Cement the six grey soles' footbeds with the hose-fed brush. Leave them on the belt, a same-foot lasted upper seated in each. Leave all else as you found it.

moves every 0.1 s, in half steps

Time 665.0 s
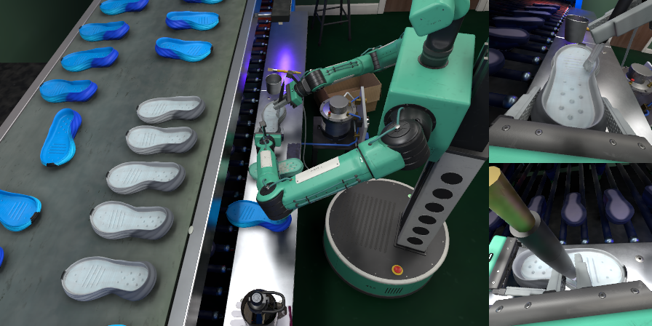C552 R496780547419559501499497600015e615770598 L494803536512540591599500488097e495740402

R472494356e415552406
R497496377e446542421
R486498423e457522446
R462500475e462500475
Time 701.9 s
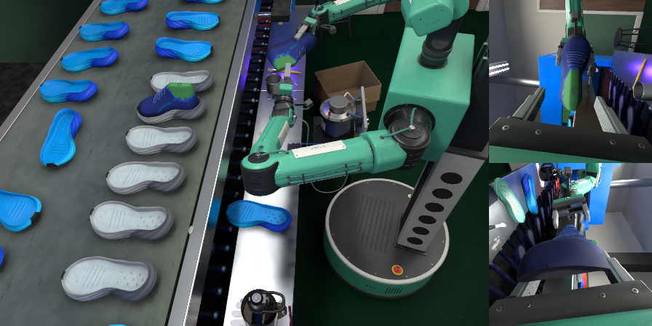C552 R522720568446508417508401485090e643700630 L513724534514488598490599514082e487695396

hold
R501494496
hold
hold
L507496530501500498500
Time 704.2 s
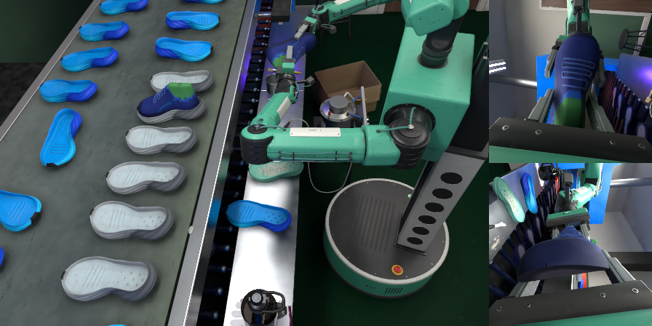C552 R522719569445508417508401485102e644700630 L517722562514486598494599515054e485697424

hold
hold
R504496508 L498494493
R508494526 L489494482
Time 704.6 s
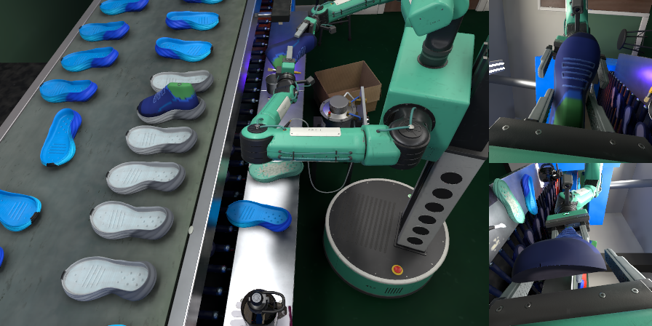C552 R522719569446508416508401485110e643700630 L517722562514487598494599514054e485697423

R514492553 L477496469
R518490578502500501500 L466496457503498499500
R513496580511504504500 L458484456504494487500
R497508566525510506500 L453464463506488468500e499502460
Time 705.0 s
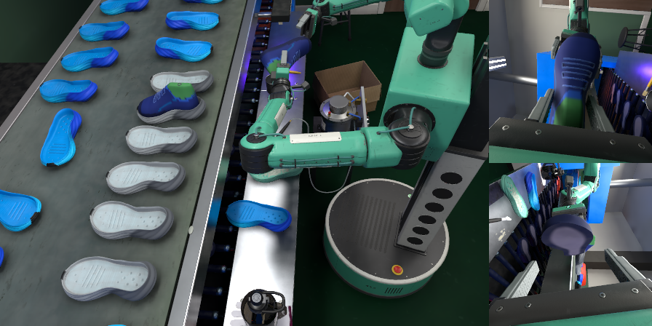C552 R525718583445510417509402482110e648699630 L510721555512485598497599515054e485698414

R476524540539518511500 L450440473508482450500e499498470
R460540518550522515500e495498503 L448420480511476436500e500486481
R449548494550522521500e480494504 L446412484514472427500e503474492
R442550470540518526500 L446412484513470424500
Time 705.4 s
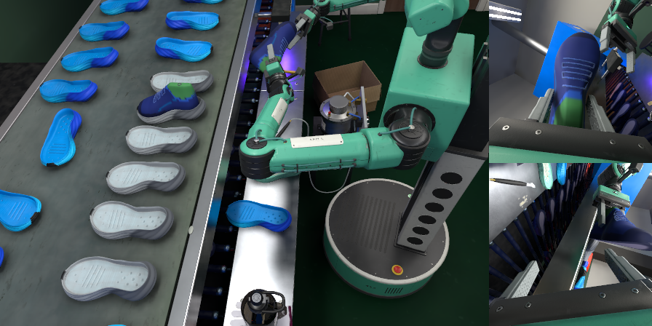C552 R517726589432527432514414452110e648698630 L499707551487479597536590524054e485694409

R440552446526514530500 L442422485514470427500
R439556429515508530500 L436428485515470429500
R439556416506502534500 L427438484517468432500
R439558406501500536500e421598490 L422442482516464434500
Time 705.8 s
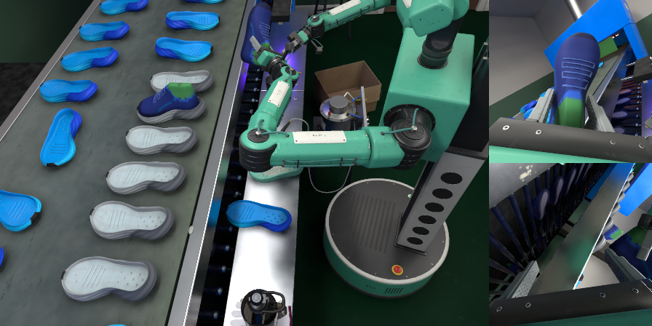C552 R506736578423521439527425440110e636707630 L487695548459485590566563540054e486686410

R438560401501500536500e419620477 L418448481516462434500
R436558401503500535500e422642461 L418450481516462434500
R438562401507504530500e430650445 L416454480518462434500
R438564403513512523500e433638435 L414458480520460435500
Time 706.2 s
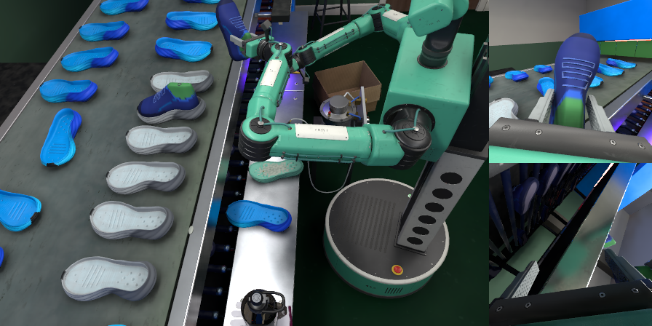C552 R491750556420501440546436438110e620734623 L467685544430508571571518568054e487678414

R435564404523520512500e433616429 L411462481522460436500
R433568404534528499500e428598425 L409470482522460436500
R432568406543536491500e422586419 L407474482521458437500
R434570408547540484500e411582407 L406482483523458438500
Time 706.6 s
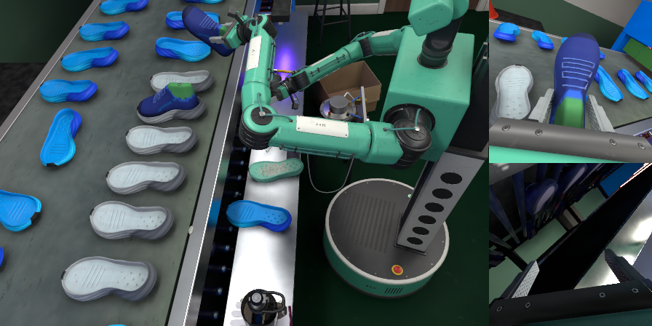C552 R476765536410511457534454418110e606755608 L447680541422536551546478586054e488674421

R434570413551544481500e400572390 L406484485525458439500
R434568413551544481500e392560375 L410486487523458442500
R439562416550542483500 L426486488518464451500
R448556423546540484500 L450488492513474466500
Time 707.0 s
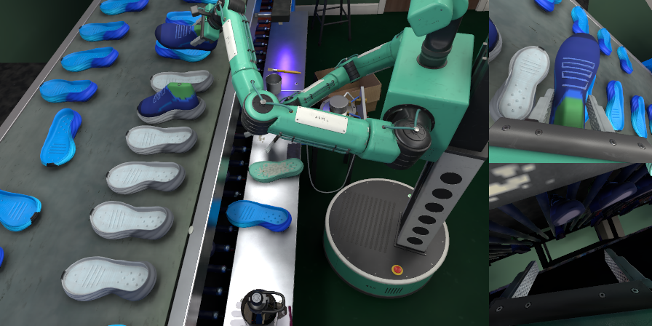C552 R463780519406532493502484401110e586769583 L429678539431563536504453588054e490673433

R461538440535530489500 L472488495508484484500
R481516468519516494500 L491490497504494495500
hold
L504494501501500503500
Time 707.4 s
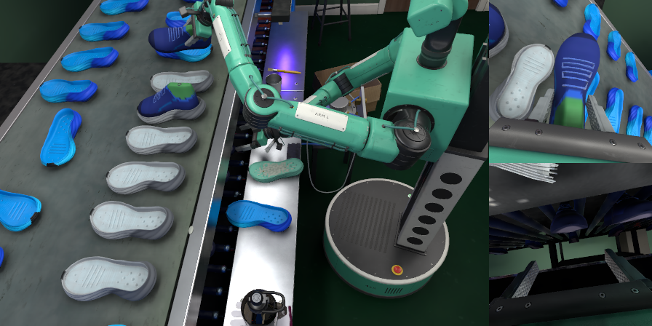C552 R457785511408537512487500401110e576771569 L425678538434567534494451587054e491672437

hold
hold
R475514500500502500500 L474518477477508507500
R446530503498504499500 L445542456454514512500
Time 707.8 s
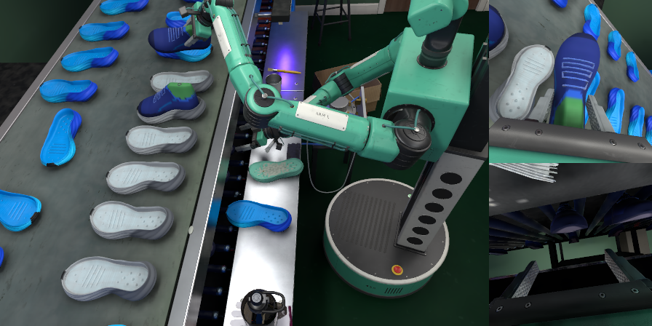C552 R456786511408537512487500401110e575770568 L423679537434568531496456590054e491672437

R423542508497504489500 L426560444441518512500
R414546511496502473500 L430564445441518512500
R413546515494502460500 L457558458454514512500
R422546514492500455500 L488548473472508508500
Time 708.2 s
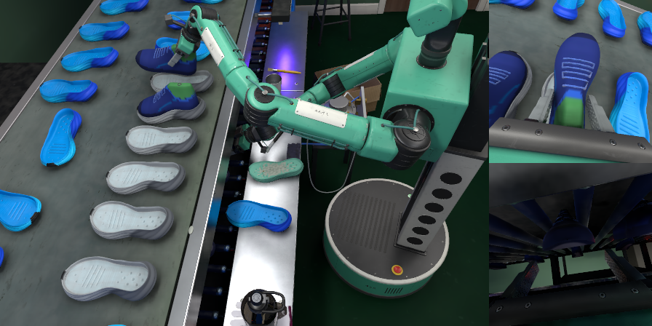C552 R438797513416553513485500401110e562763559 L408693526431572511510494599054e491675440

R439546511493500464500 L522530486488504504500
R457546509495500477500 L539512492e494502479
R475540504497500489500 L551502498
R489524503499500496460 L551498498500500500500
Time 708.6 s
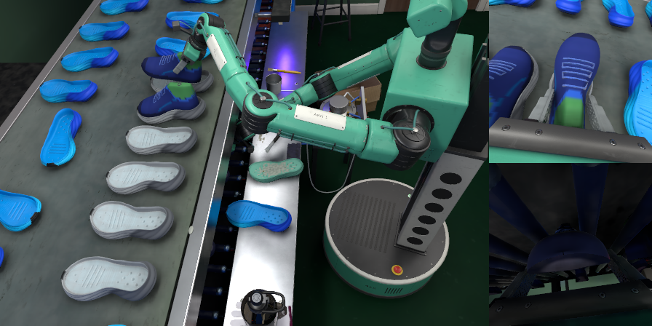C552 R428806515427567511485500401110e552754548 L413698524430571508511500599054e490676435

R497514501501500498460 L542502499499500496500
R501506503500500500460 L527508501498500487500
R500506500499498502460 L506518502498500476500
R500506500500498500490 L491526503498500470500
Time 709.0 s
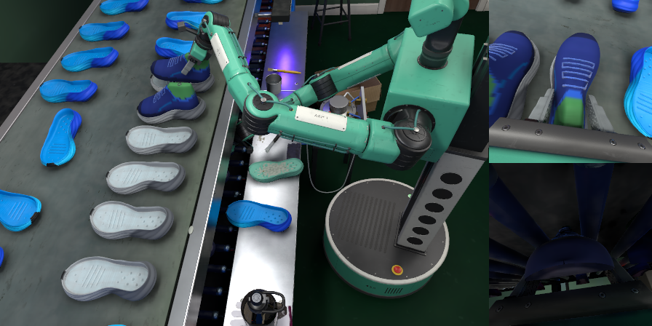C552 R427808515428568511484500401089e551753546 L419701524438578507512500599054e490676436

R500506500500500500490 L487526502497500472500
R500506500499500502490 L490528505498502476500
L491522508497502482500
L491522508498504487500
